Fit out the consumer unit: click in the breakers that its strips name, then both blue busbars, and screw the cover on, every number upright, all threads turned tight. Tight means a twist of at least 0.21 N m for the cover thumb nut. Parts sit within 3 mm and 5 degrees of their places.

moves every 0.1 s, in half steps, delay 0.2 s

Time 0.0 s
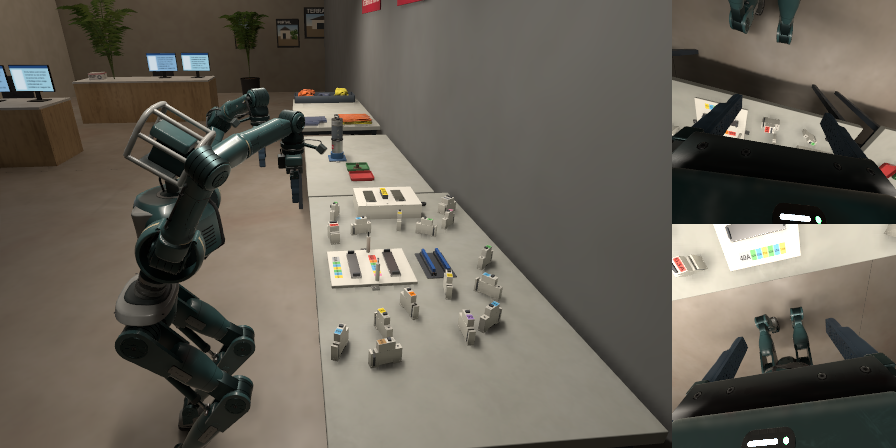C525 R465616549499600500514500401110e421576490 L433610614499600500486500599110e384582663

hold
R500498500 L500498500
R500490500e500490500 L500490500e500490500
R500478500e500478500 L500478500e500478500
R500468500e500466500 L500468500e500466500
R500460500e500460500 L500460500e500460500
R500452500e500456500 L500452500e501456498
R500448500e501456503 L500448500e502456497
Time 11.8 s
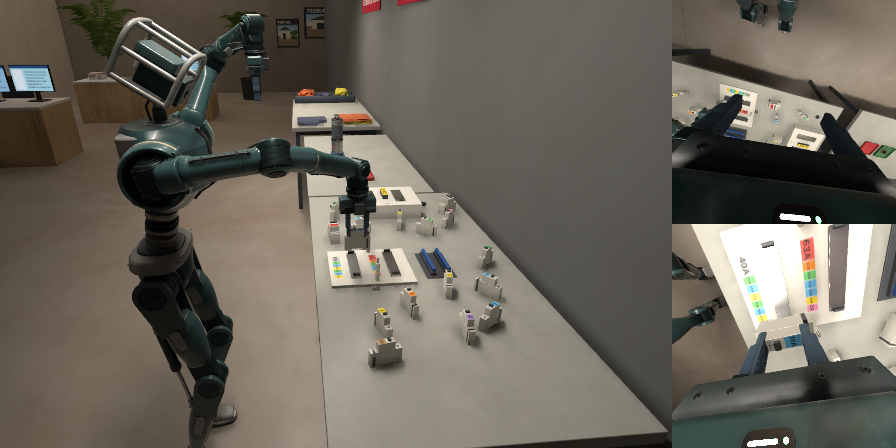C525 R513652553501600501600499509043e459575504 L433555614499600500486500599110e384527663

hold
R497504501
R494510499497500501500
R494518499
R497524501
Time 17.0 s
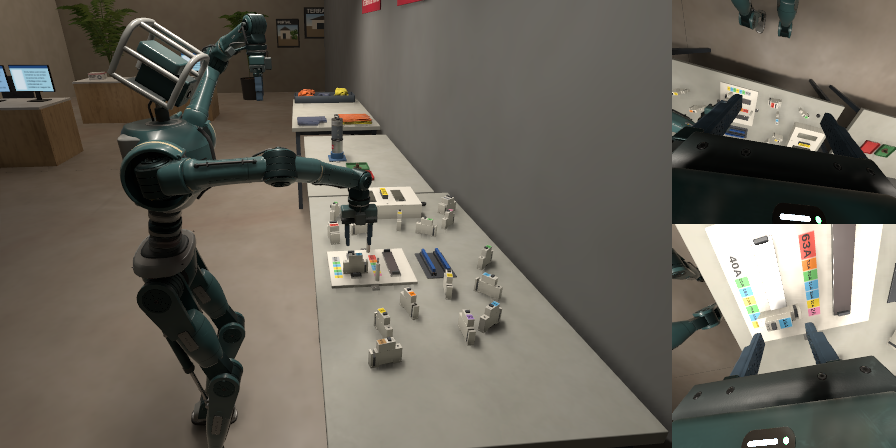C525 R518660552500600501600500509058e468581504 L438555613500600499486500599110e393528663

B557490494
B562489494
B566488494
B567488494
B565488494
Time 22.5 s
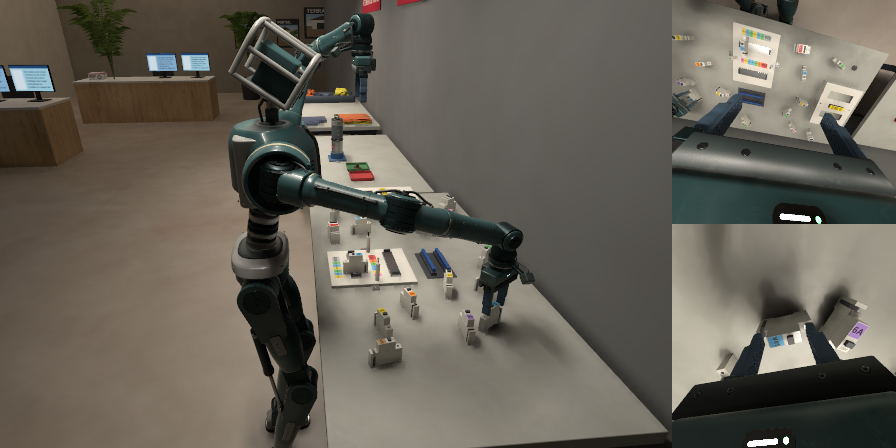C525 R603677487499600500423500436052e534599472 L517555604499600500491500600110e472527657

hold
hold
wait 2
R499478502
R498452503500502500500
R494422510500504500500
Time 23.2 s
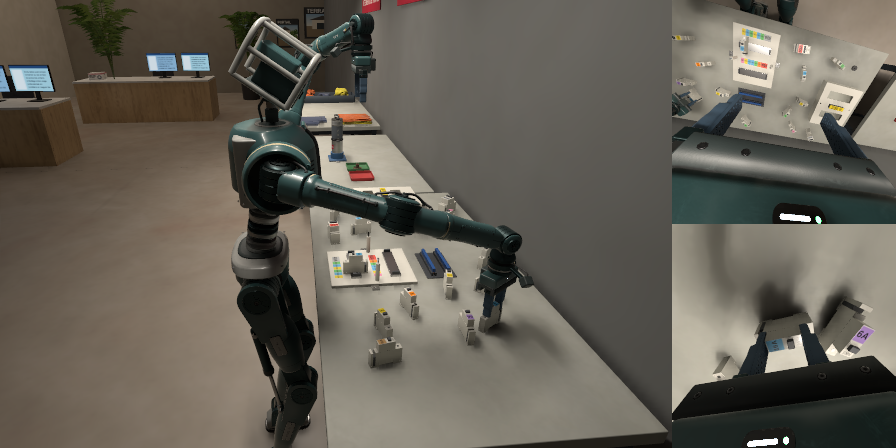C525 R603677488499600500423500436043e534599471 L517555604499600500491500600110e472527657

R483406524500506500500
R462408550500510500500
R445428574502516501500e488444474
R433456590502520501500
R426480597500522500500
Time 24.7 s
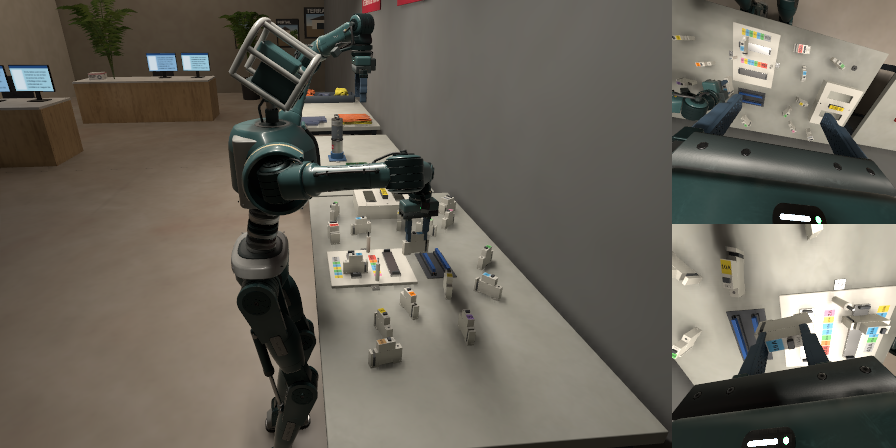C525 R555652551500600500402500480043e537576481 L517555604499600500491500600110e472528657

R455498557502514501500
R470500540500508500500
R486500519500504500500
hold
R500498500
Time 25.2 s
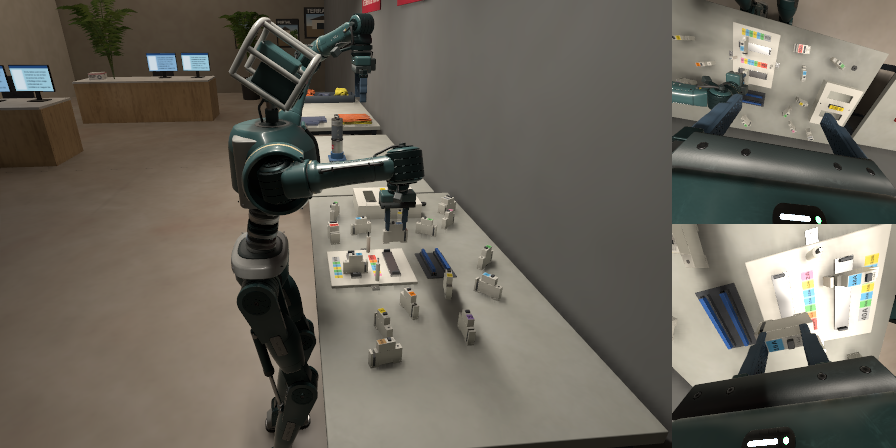C525 R545652565499600500400499491043e538576493 L517555604499600500491500600110e472528657

hold
R500500500
R499506497
R497512493
R497518493e500500500
R498524496
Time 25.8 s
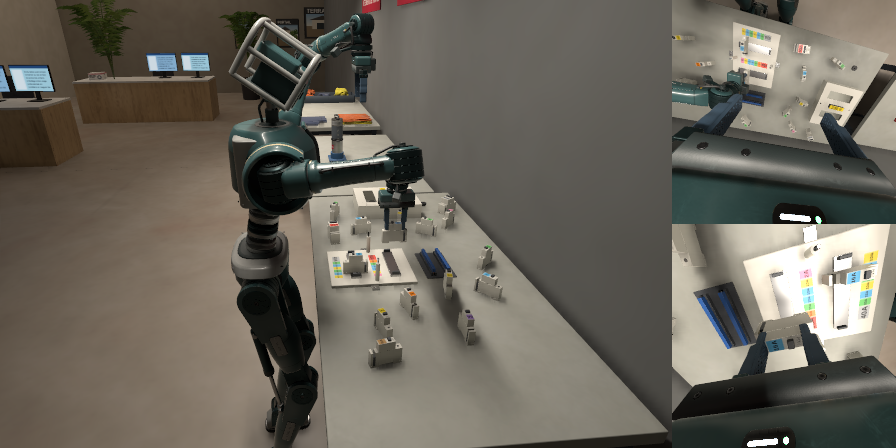C525 R544653564499600500400499491043e538576492 L517555604499600500491500600110e472528657

R497538501
R498552499
R500552500
R500542500
R500528500
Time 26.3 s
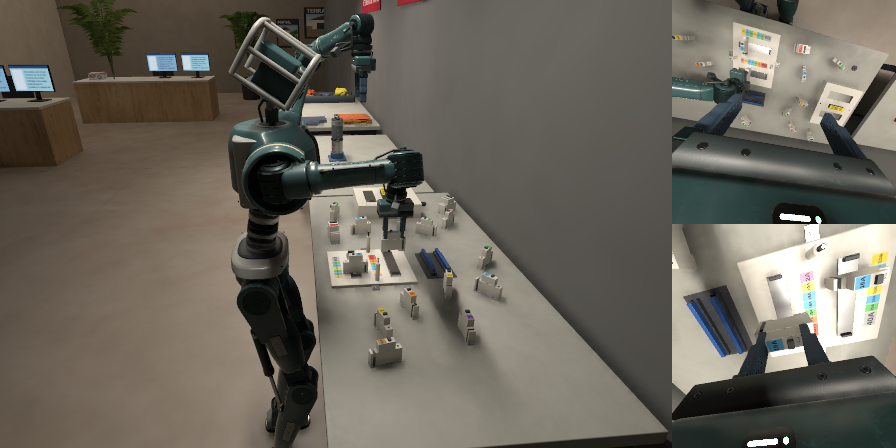C525 R544663564499600500400499491043e539581494 L517555604499600500491500600110e472528657

R500516500
R500506500
hold
hold
R500508500
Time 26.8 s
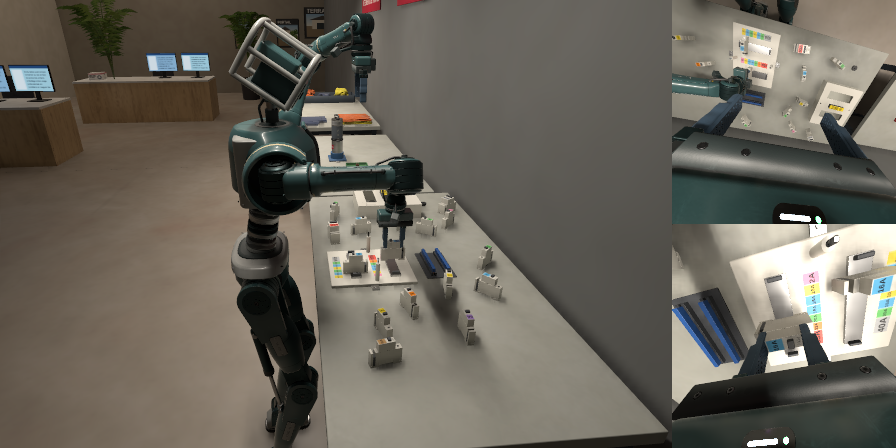C525 R544668564499600500400499491043e539584494 L517555604499600500491500600110e472528657

R500516500
R500520500
R502520501
R502524501
R500528500
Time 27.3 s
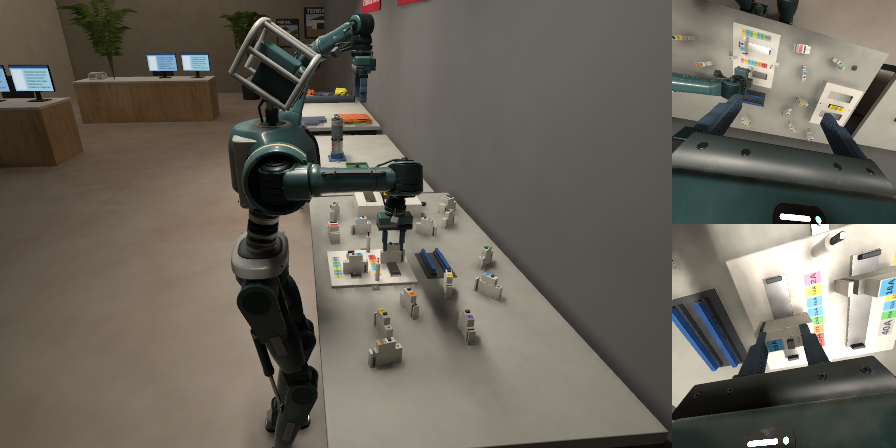C525 R544672564499600500400499491043e539586495 L517555604499600500491500600110e472528657

R500532500
R500534500500500500500
R501538498
R501534498
R501516498
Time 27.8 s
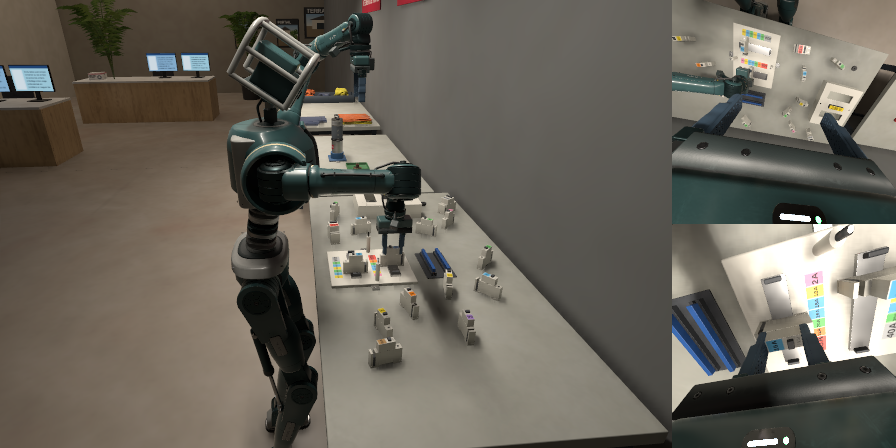C525 R544674564499600500400499491043e539588496 L516555604500600500491500600110e472528657

R501500498
R500496500
R502494501
hold
hold
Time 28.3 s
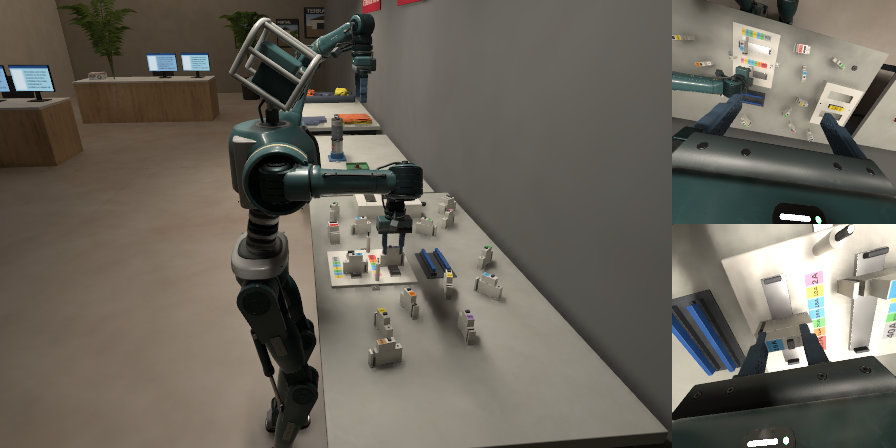C525 R544674564499600500400499491043e539588496 L517555604499600500491500600110e472528657

R502494501500500500515 L509520508500502500460
R501492498 L517544518500502500460
R500476496 L529572530500504500460e511530532
R499456490 L538590538500506500460e512538538
R497440463 L542602542500506500468e515544540
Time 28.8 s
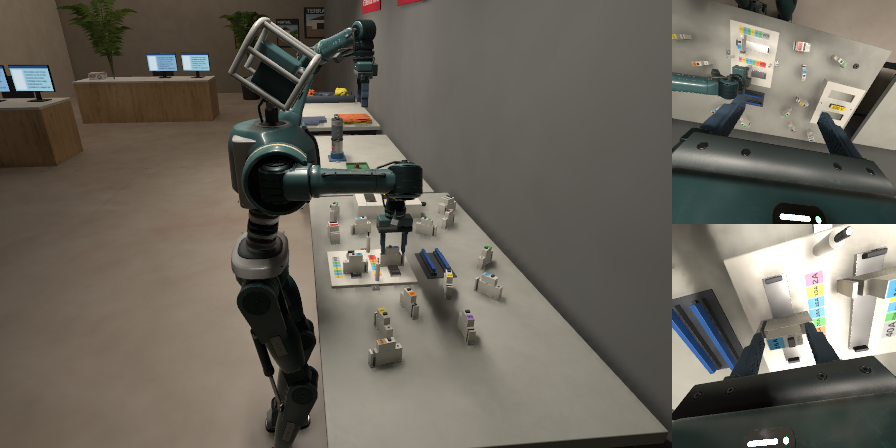C525 R544672563499600500400499491058e539586495 L521563608499600500493500600092e473531661

R493438432 L544608543500506500500e518548539
R491456400 L545612544500508500500e519550538
R489480380 L545612544501508498500e518550532
R490494372 L545610544501508498500e518548528
R489496373 L544608543500508500500e524558526
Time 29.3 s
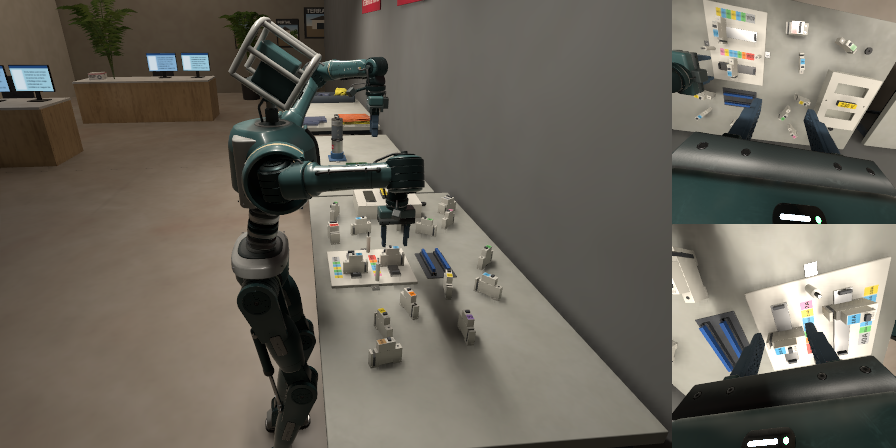C525 R542660543500600501400500491058e535577474 L532593619499600500500500600060e478544670

R489498373 L544608543500506500500e526564526
R489496369 L547612546501506498500e527568524
R488496371 L547610546501508498500e526564519
R487496372 L545608542501508498500e524554510
R488496371 L545610544499506497500e524558508
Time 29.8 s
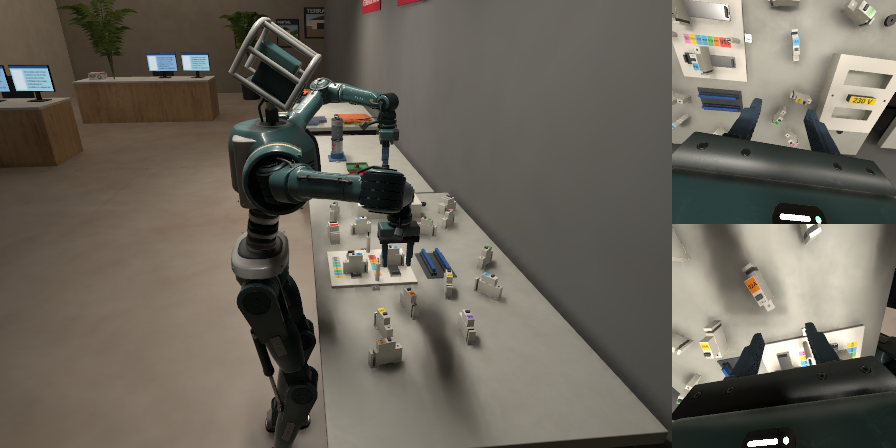C525 R540658510499600501400500491058e516576443 L544622631499600500507500600060e485561676

R490496372497500501500e387536423 L546610543499506497500e526556504
R490496372 L546610543500508500500
R490498372 L546608543500508500500
R492498384 L541598540501506498500
R493496401 L536584534501504498500
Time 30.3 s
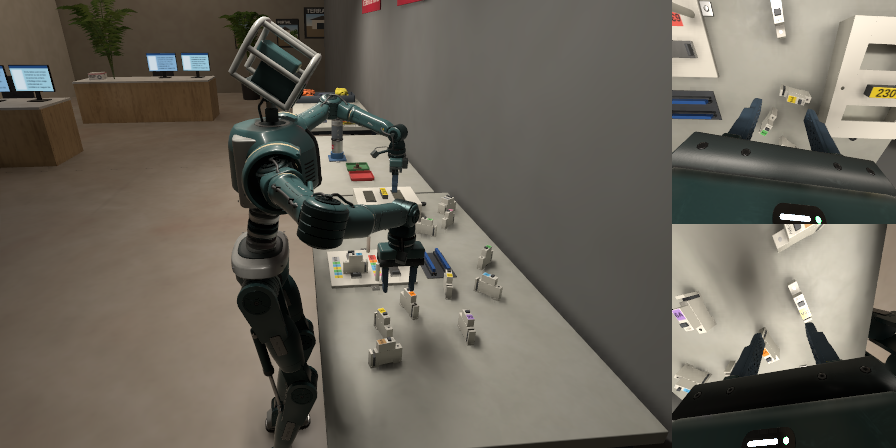C525 R537657479499600501400499491058e491583426 L554649642499600500513500599060e491572677

R494496426 L526562523499504497500
R496498450 L516544512
R497500475 L507522504
R499500490
hold
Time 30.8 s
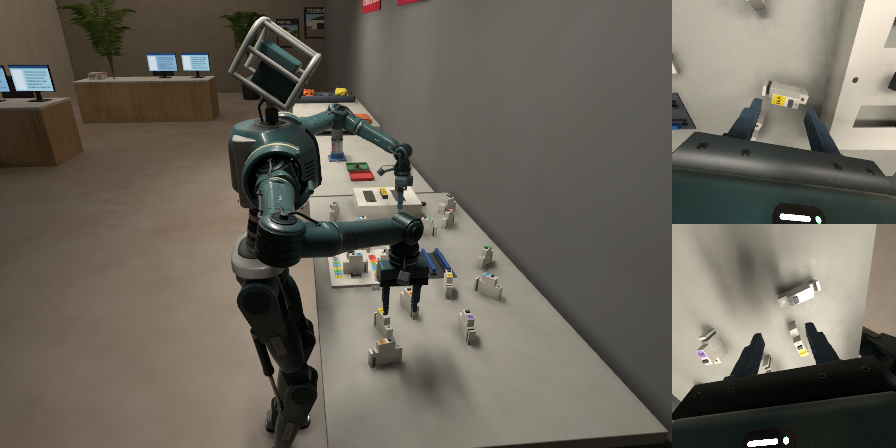C525 R535656459500600501400500491058e472589421 L561667648500600500516500599060e498581674

L500500500
L500502500
L499514502502500501500
L496528502
L496540502501498503500
L499542502
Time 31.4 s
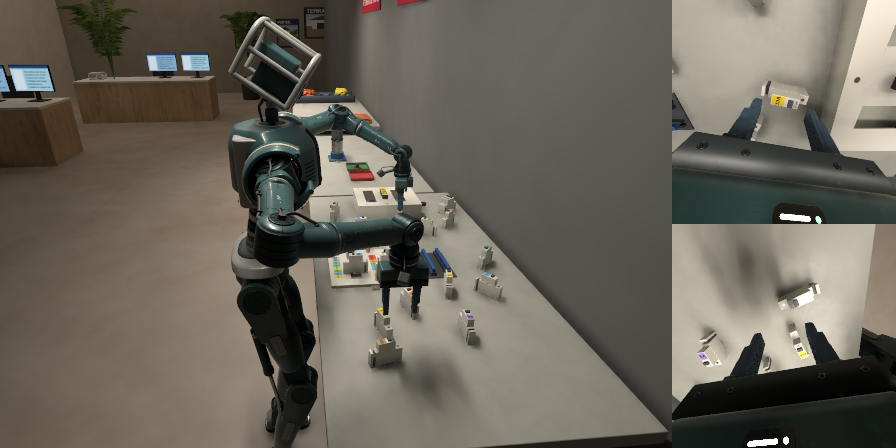C525 R535656458499600500400499491058e471589421 L561669649500600500516500599060e499583674

L500536500
L500528500500500500472
L500518500
L500510500
hold
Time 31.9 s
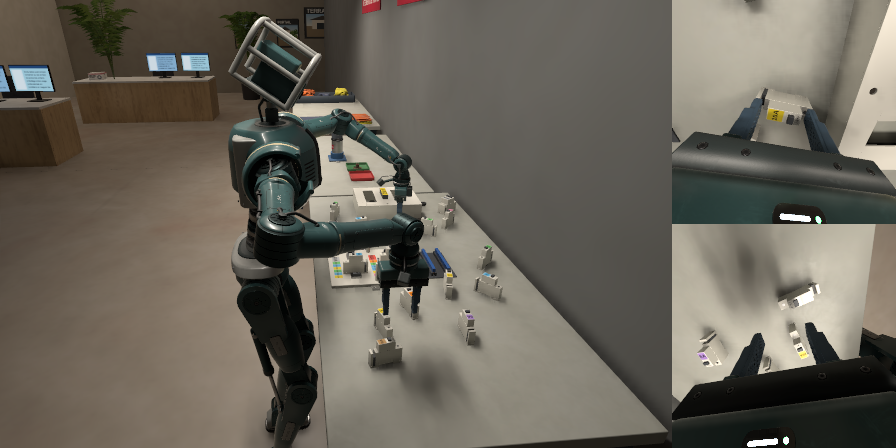C525 R535656458499600500400499491058e471589421 L561679649499600500515500599051e501587672

hold
L500480500500500500490
L498450499500500500490
L496416491501496498500
L489398477500488500500
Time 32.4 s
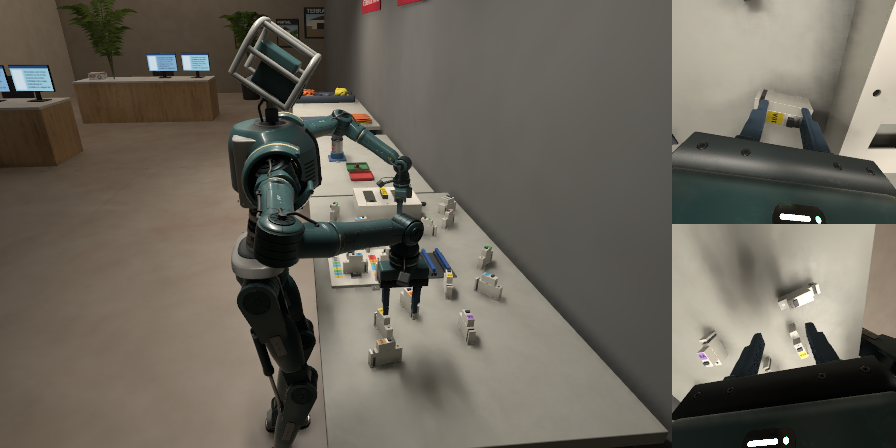C525 R535656458499600500400499491058e471589421 L561676649499600501515500599043e499585673

L475400449500474500500e481452507
L461418422500460500500e492452497
L449450400499448502500
L444476385499442502500
L443494383499440502500
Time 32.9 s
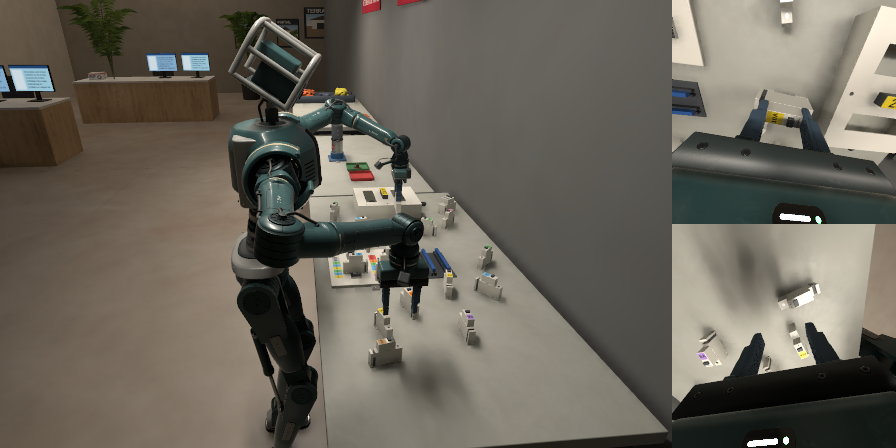C525 R535656458499600500400499491058e471589421 L554653636500600501492499600043e496574674

L444498378500438500500
L444502381500438500500e549480451
L443502380497438501500e554478439
L443500380497438501500
L442500377500436500500
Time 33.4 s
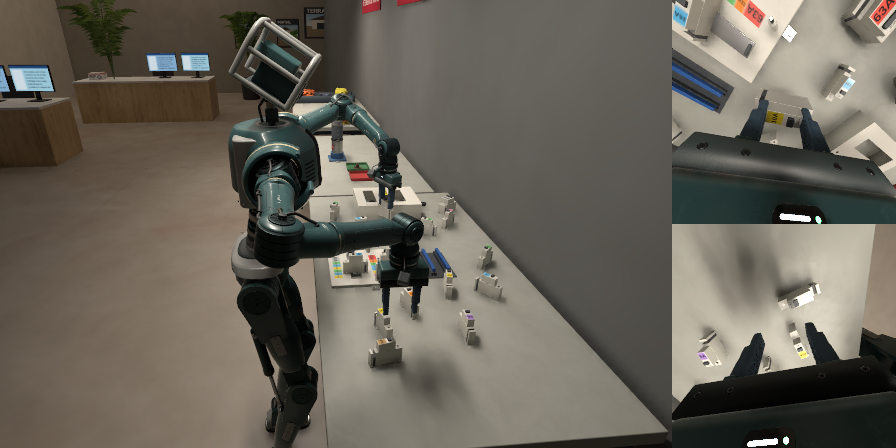C525 R535656458499600500400499491058e471589421 L540652605499600501441498581043e507569663

L444502381500438500500
L443502380498436499500
L443500383498438499500e545488389
L443500383500438500500e538488378
L450500394500444500500e526494389
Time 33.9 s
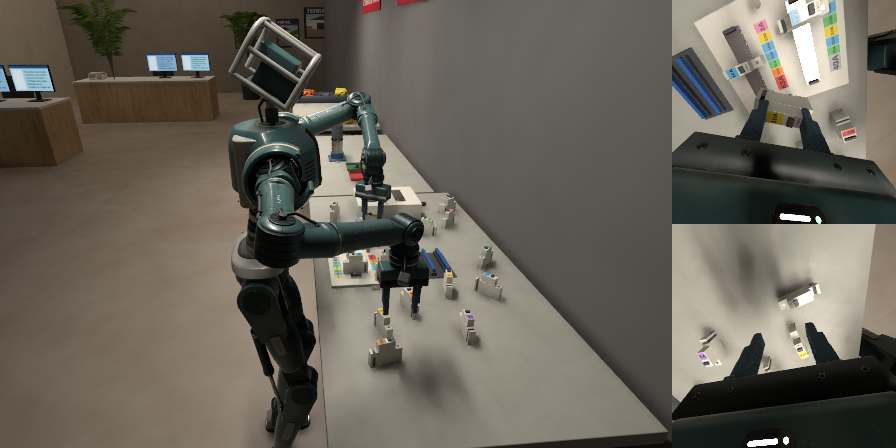C525 R535656458499600500400499491058e471589421 L524652572499600501407499536043e522565637

L457502410497452501500e515500403
L468506433497464501500
L480510457500476500500
L489508479500488500500
L497502493
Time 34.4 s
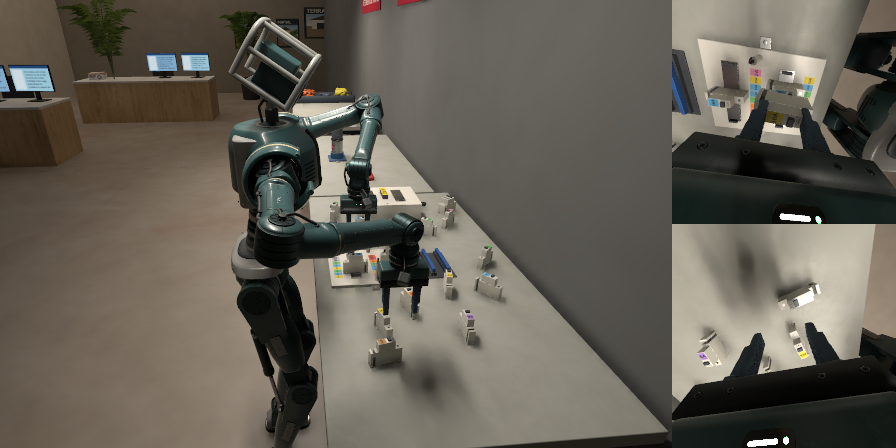C525 R535656458499600500400499491058e471589421 L513653549499600501400499494043e526565613

hold
hold
L506512501498500499500
L509526501
L509544501
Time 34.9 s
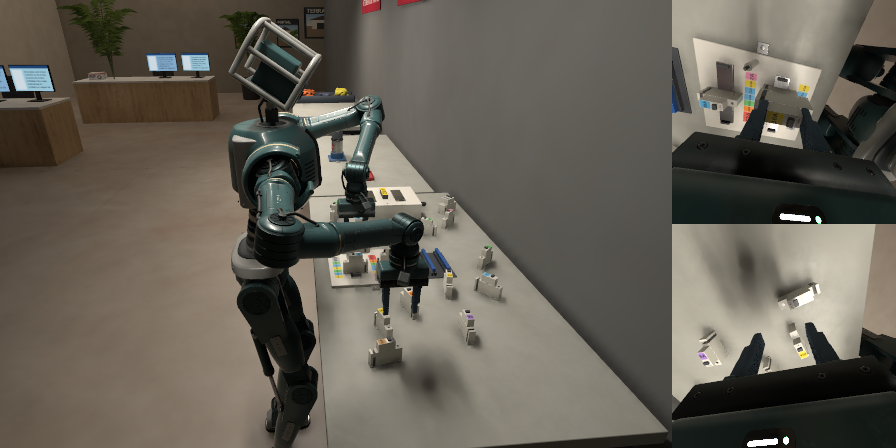C525 R535656458499600500400499491058e471589421 L512653547499600500400499491043e527566613

L503554502
L501550503
L501540503
L500526500
L499516502
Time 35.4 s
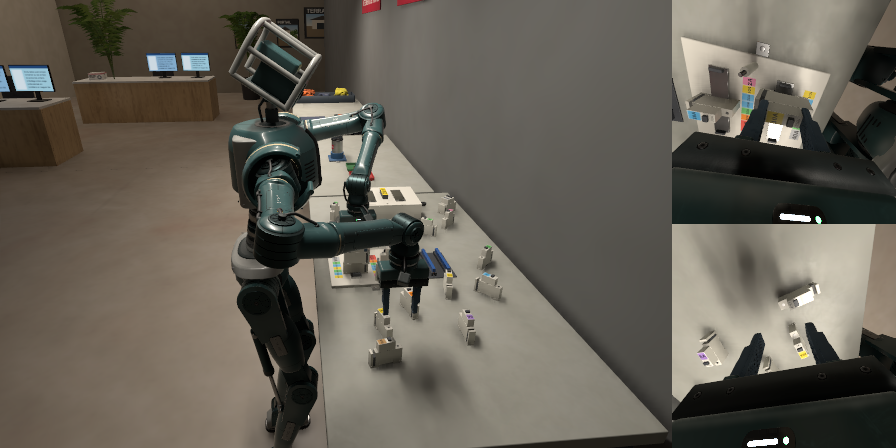C525 R535656458499600500400499491058e471589421 L514665548499600500400499491043e528573610

L502508501
hold
hold
hold
L499500502
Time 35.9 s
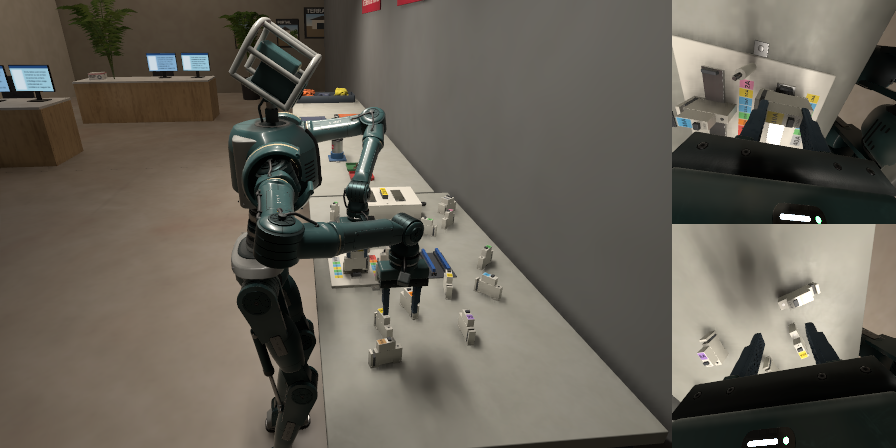C525 R535656458499600500400499491058e471589421 L514669548500600500400500491043e529575610

L499504502
L499516502
L500528500
L500534500
L498532499
L498530499
L500534500
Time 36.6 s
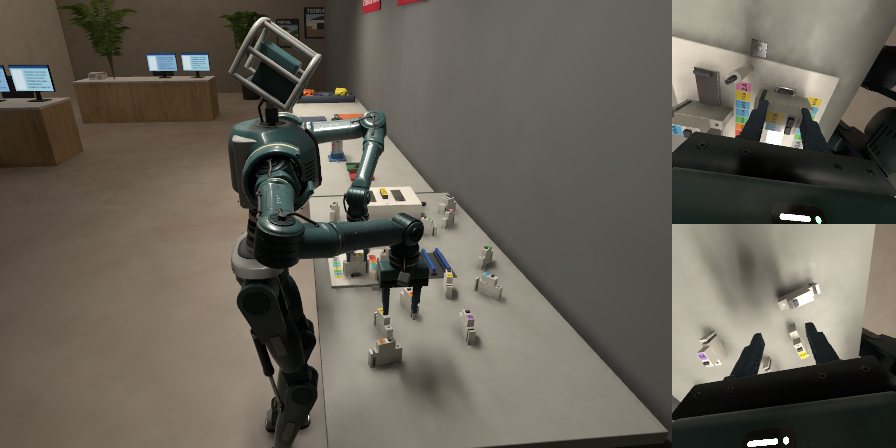C525 R535656458499600500400499491058e471589421 L513675548499600500400499491043e529579608

L502536501
L502532501
L502514501
L502498501
L500494500
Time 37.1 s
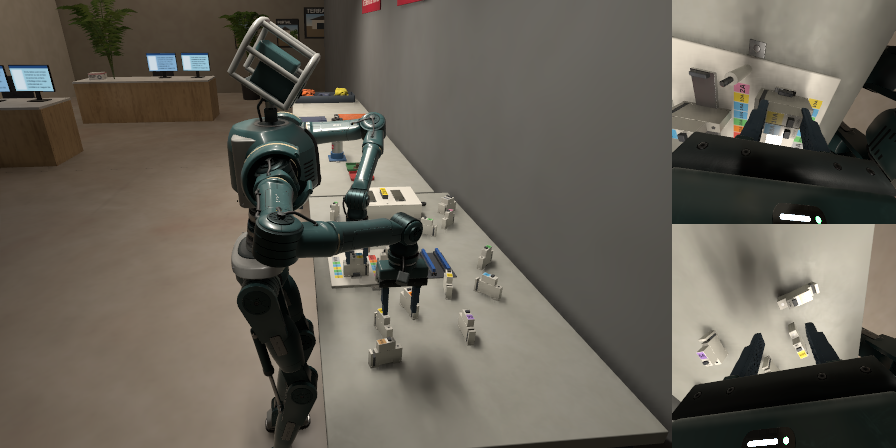C525 R535656458500600500400500491058e471589421 L513675548500600500400500491043e529579608

hold
hold
hold
L500494500499500502515
hold
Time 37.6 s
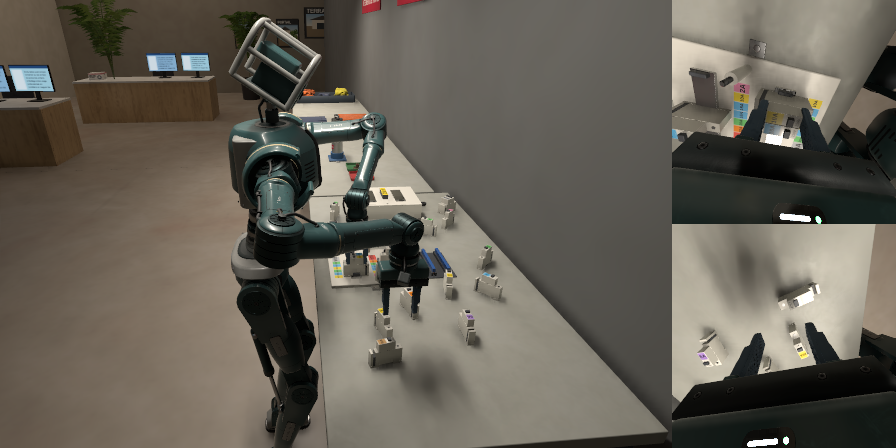C525 R535656458499600500400499491058e471589421 L513675548500600500400500491043e529579609

hold
hold
L502496501
L502476501e496476502
L506454509e494466513
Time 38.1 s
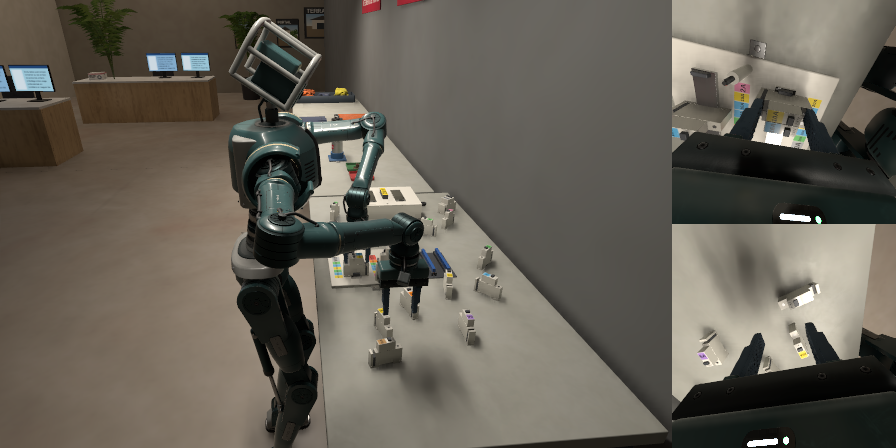C525 R535656458499600500400499491058e471589421 L513674548499600499400499491058e529578609

L530450535501506498500
L558462566500514500500
L576480589500518500500
L586492598500518500500
L590498602500520500500
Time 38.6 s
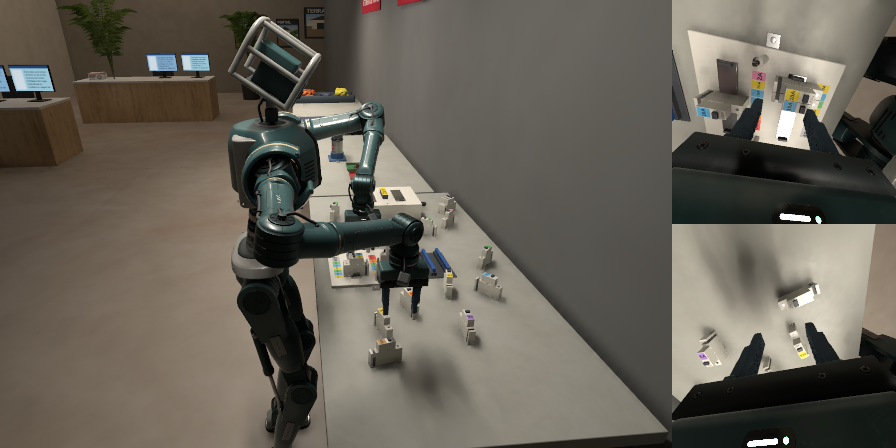C525 R535656458499600500400499491058e471589421 L522664557499600499400499498058e527570625

L591500603500520500500
L590500602503520499500
L590500602501522498500e473506559
L588500601500522500500
L590498602500520500500
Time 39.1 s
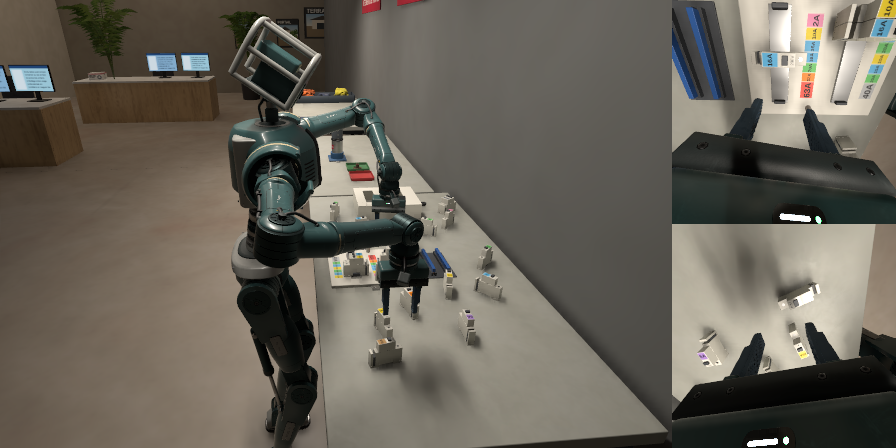C525 R535656458499600500400499491058e471589421 L545663585499600500401499515058e520572647

L591498603501520498500
L591500601501522498500
L591500601501522498500
L589500600501520498500
L579502589501518498500
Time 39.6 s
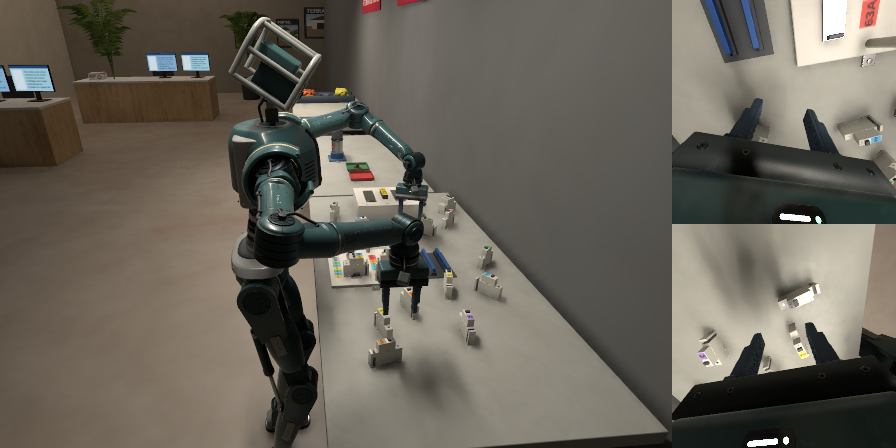C525 R535656458499600500400500491058e471589421 L567664609499600499405499532058e516577654

L567508574500516500500
L545522549501512498500
L523532524501506498500
L509524508
hold
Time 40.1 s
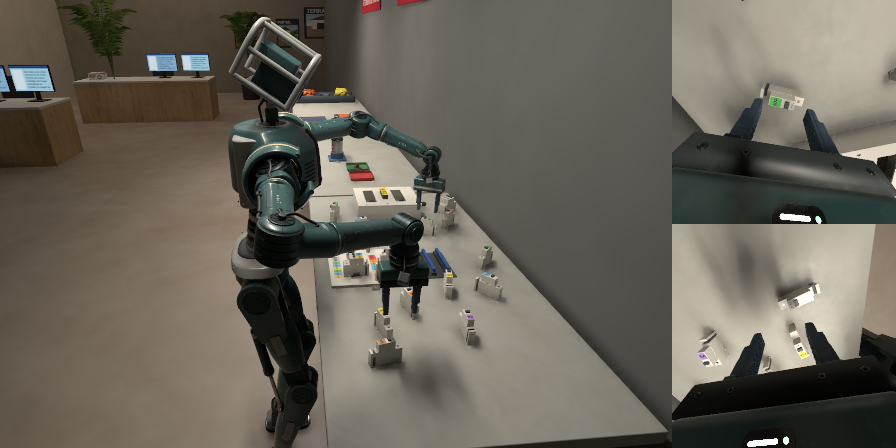C525 R535656458499600500400499491058e471589421 L586667632499600499411499546058e519587651

hold
hold
L500522500
L501542503
L501550503502500501500
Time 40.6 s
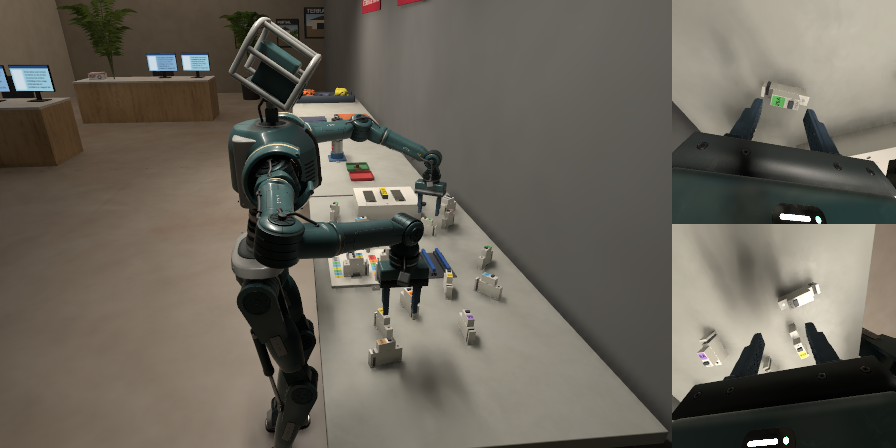C525 R535656458499600500400499491058e471589421 L587669632499600500411500546058e519588650

L501542503502500501474
L500528500
L500514500
hold
hold
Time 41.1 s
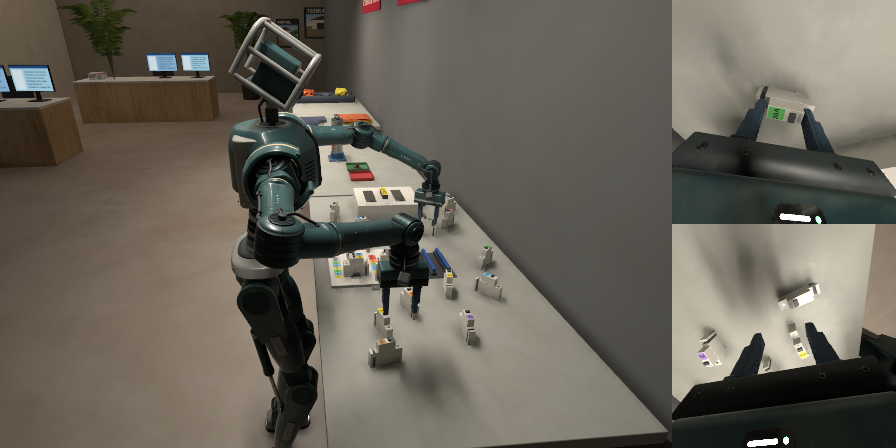C525 R535656458499600500400499491058e471589421 L586679633498600500411498546044e521594648

hold
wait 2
L500480500
L500456500e496466510
L499426502
L497410501
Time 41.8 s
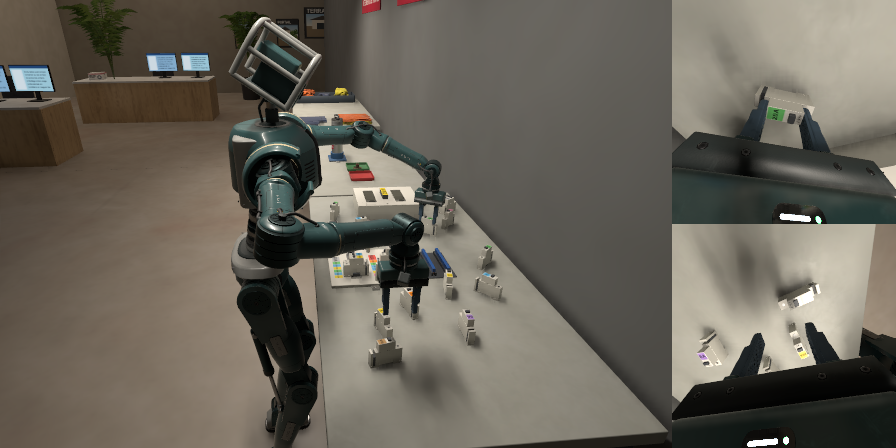C525 R535656458499600500400499491058e471589421 L587675633499600500411499546043e520591649

L498406499
L500410500
L500428500
L500452500
L500474500
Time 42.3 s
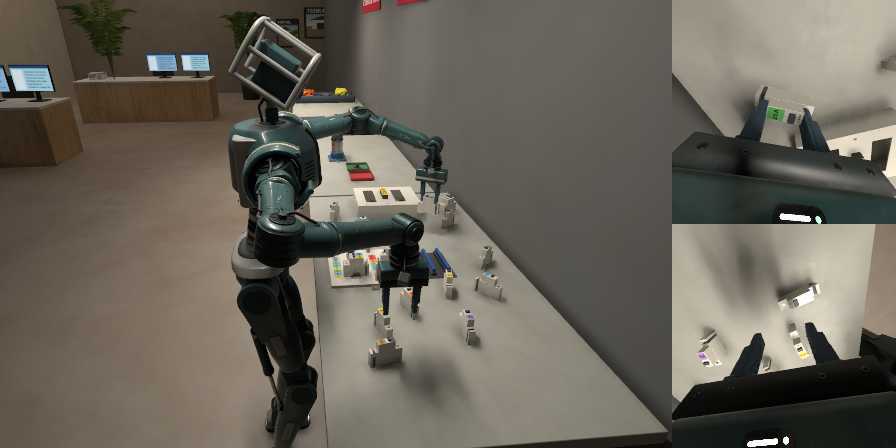C525 R535656458499600500400499491058e471589421 L587654633499600500411499546043e518580652

hold
hold
hold
B498498498
B494494492
B487487484
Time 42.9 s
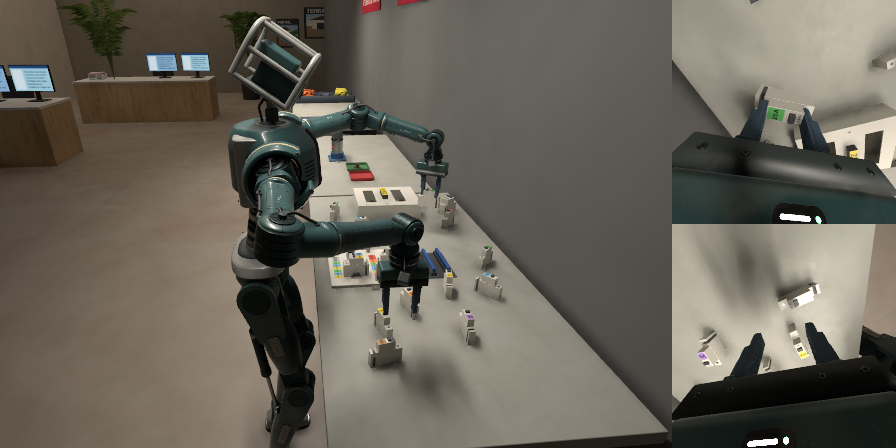C525 R535656458499600500400499491058e471589420 L586650632498600500411499546043e517577652

B481480477
B475474470
B471470465
B468468461
L498498499 B467467461
